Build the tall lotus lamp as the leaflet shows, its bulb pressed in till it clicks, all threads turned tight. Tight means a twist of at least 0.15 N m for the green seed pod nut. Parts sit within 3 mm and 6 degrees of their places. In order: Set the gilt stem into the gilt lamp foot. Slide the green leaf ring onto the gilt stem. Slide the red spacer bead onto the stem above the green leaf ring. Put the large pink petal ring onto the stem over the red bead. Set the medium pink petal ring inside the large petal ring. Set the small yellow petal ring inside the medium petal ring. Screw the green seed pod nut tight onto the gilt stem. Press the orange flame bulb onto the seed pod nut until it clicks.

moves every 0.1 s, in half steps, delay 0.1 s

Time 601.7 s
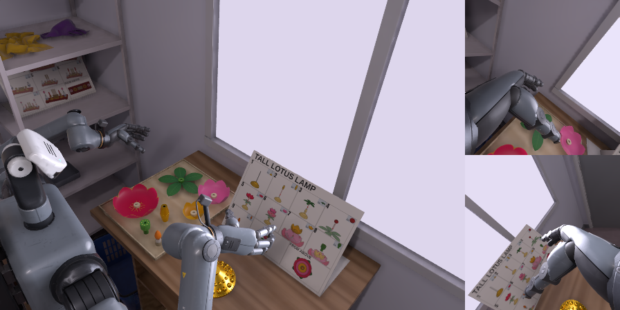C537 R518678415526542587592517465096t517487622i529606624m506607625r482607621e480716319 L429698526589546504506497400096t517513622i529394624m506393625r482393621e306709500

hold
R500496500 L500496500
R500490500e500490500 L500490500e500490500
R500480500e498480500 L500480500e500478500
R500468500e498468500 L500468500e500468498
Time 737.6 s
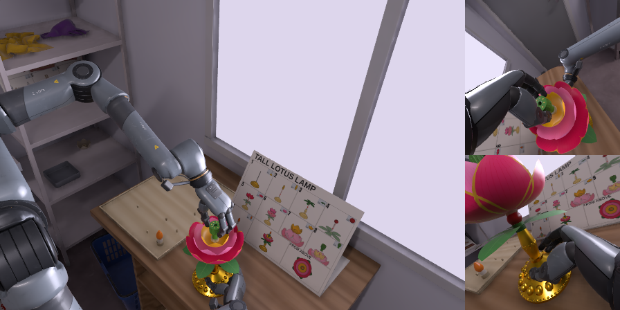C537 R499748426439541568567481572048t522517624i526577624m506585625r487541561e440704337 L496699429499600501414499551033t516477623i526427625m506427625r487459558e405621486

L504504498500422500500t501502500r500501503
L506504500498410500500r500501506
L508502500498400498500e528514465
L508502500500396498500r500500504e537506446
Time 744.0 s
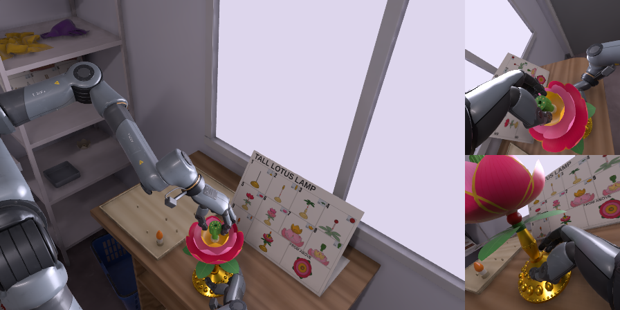C537 R499748426439541568567481572048t522517624i526577624m506586625r487541561e440704337 L496699429498600501400498499035t516478623i526426625m506426625r487460561e406621485

L508504500500392500500r500500504e541506434
L506502500500390502500t501501500e546516420
L504502500500390502500r500500502
L504504502500392502500e539526406
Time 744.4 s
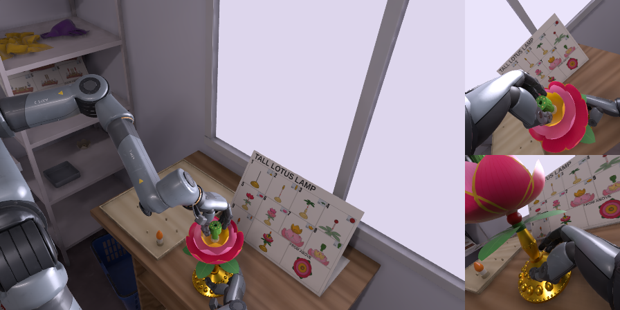C537 R499748425439541568567481572048t522517624i526577624m506586625r487541561e440704337 L496699429499600499431499428036t517479623i526427625m506426625r487460565e414624473

L502506502502402502500t500495500i499506500m500506500r500500501
L502504500502428502500t500495500
L502504500500466502500i499506500m500506500
L502504500500506502500t500496500i500501499m500500499
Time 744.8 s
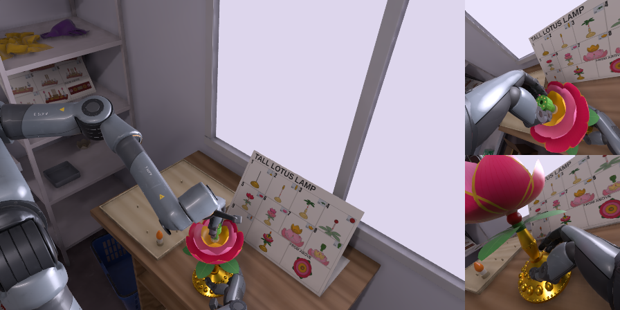C537 R499748425439541568567481572048t522517624i526577624m506586625r487541561e440704337 L497699429499600500485500401029t517475623i526430625m506430625r487460566e420630455

L502504500500546500500t500498500i500505499m500503499
L502504500500582500500t500493498i499507498m500505498r500499498e478468575
L502502500500602502500t501489497i499510498m500508498r500500497
L502502500500608502500e459470590
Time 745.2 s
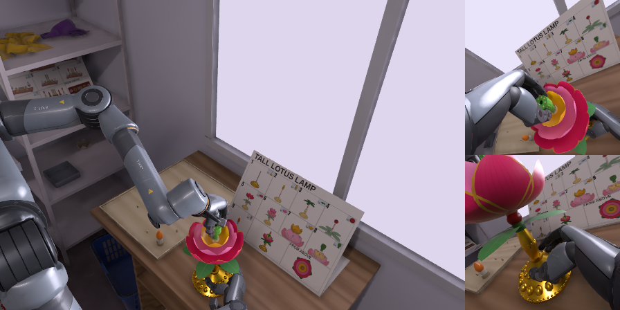C537 R499748426439541568567481572048t522517624i526577624m506585625r487541561e440704337 L496699429500600501447500415027t517474623i526431625m506431625r487459565e418627463

L502502500498610502500r500500497
L500502498498610502500r500500497e456486574
L500502498500608502500
L502502498500606502500r500500497e468486540
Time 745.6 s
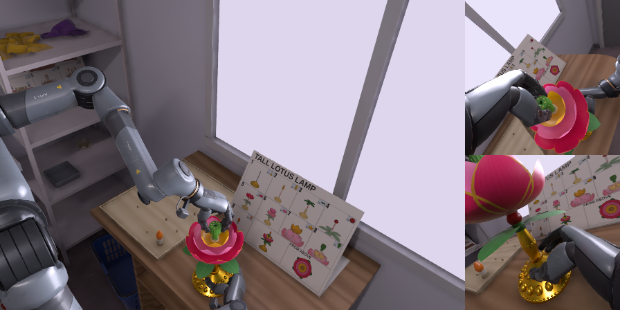C537 R499748426439541568567481572048t522516624i526577624m506585625r487541561e440704337 L496700429499600501402499481026t517474623i526431625m506431625r487460562e409622480

L500504498498598502500t501494499i500505499m500504499r500500499e483462511
L502502500498580500500t500499500i500501500m500501500r500500501
L504502500498564500500t501501500i500499500m500499500
L504502500498556502500t501501500i500498500m500498500
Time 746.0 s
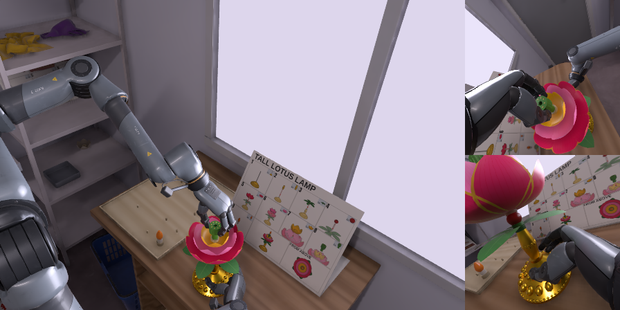C537 R499748426439541568567481572048t522516624i526577624m506585625r487541561e440704337 L496700429500600502411499546027t516475623i526431625m506431625r487460561e405617485

L504502500500526502500t501502500i500497500m500498500
L504502502500480500500t500502500i500497500m500498500e498492500
L504502500500450500500t500502500i500497500m500498500e496496504
L502502500500438500500r500500501e498510506
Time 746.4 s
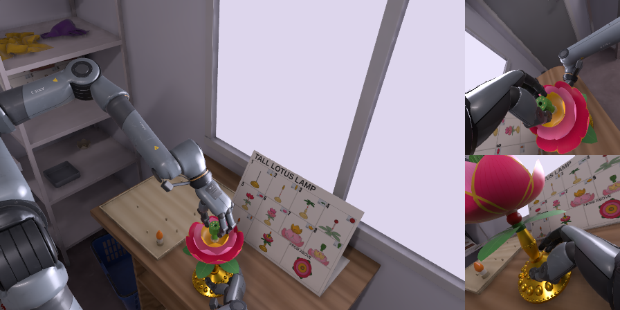C537 R499748426439541568567481572048t522517624i526577624m506585625r487541561e440704337 L496700429499600502414498550033t517477623i526428625m506428625r487460562e405618485

L504502502500426500500r500500502
L506504500498412500500t500501500r500500503
L508504500498402500500
L508502498498396498500e537508448
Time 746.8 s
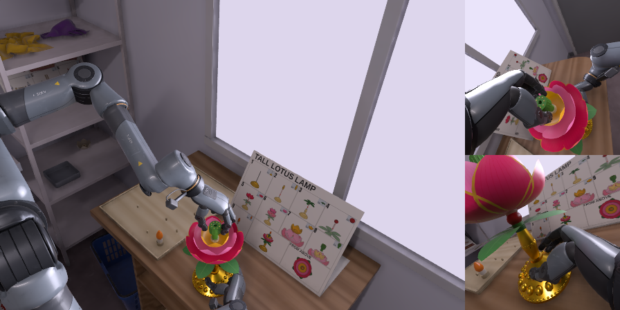C537 R499748426439541568567481572048t522517624i526577624m506586625r487541561e440704337 L496700429498600501400498494035t517478623i526426625m506427625r487460564e406621485

L506502500500392498500e544508430
L506502500500390500500t500501500r500500501
L504504500500390502500e540524412
L504504502500392502500t500499500i500503499m500502499r500500502
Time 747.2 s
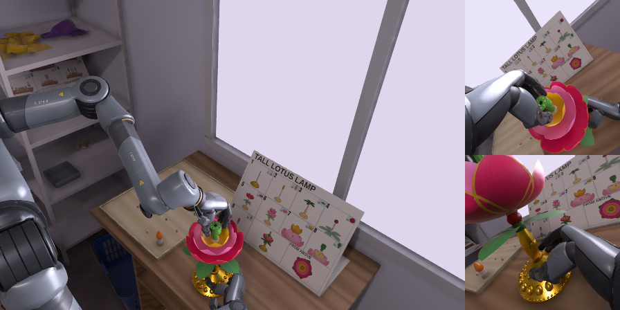C537 R499748426439541568567481572048t522517624i526577624m506586625r487541561e440704337 L496699429500600500435499424036t517479623i526426625m506427625r487460565e414625472

L502504502500410502500t500496500i499507499m500506499
L502506500500436502500i499506500
L502504502500478502500t500496500i500499500m500505500
L500504500500520502500t500496500m500499500e497484514
